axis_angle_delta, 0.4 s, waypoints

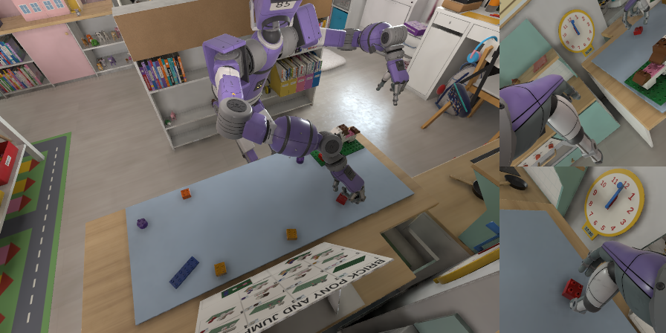R 648 -153 55, 0 0 -100, 99 17 0, 51, tips 15 13 124, 24 79 125, 7 80 125, -10 40 66. L 500 311 162, 0 0 -100, -90 43 0, 71, tips 15 12 123, 15 -104 124, 6 -44 74, -10 -41 66. Base. Camera 789 -665 753, -51 38 -77, 65 76 -5

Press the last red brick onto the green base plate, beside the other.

right position: -0.1 0.0 -1.6; rotation: -0.38 -0.65 0.66 0.7; gripper: 4.1; thumb: 0.0 0.5 0.0; index: 0.0 -0.5 0.0; middle: 0.0 -0.5 0.0; ring: 0.0 0.0 0.0
left position: 0.0 0.0 0.0; gripper: 7.1; thumb: 0.0 0.0 0.0; index: 0.0 -0.2 0.0; middle: 0.0 0.0 0.0; ring: 0.0 0.0 0.0
base: 0.0 0.0 0.0
